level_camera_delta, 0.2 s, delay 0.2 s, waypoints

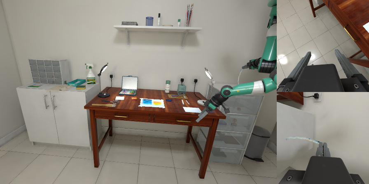R 1012 137 1284, 8 36 93, 3 -93 36, 1. L 430 434 810, -41 88 25, 53 0 85, 80. Base. Camera 517, 1 31 95, 100 -4 0

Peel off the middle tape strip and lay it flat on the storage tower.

R500500500500500500499 B501501500
